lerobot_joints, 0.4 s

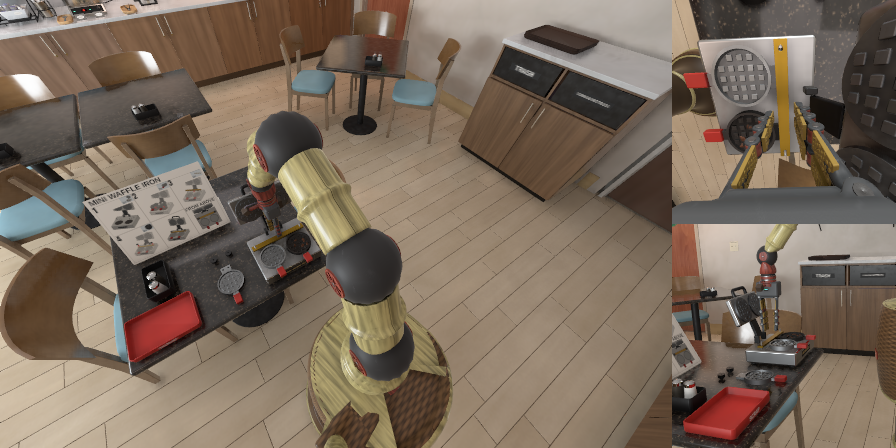R joints 11 23 35 84 1 37 91, 612 -107 890, 0 1 -100, 98 -21 0, 33. Torso joints 250. Camera 31 138 1732, 41 -42 -81, -71 -70 0
{"j1.pos": 10.8, "j2.pos": 22.9, "j3.pos": 34.9, "j4.pos": 84.2, "j5.pos": 1.0, "j6.pos": 37.5, "j7.pos": 90.5, "grip.pos": 25, "t1.pos": 250.0}

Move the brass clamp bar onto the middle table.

{"j1.pos": 10.7, "j2.pos": 23.1, "j3.pos": 35.0, "j4.pos": 84.2, "j5.pos": 0.8, "j6.pos": 37.2, "j7.pos": 90.6, "grip.pos": 25, "t1.pos": 250.0}
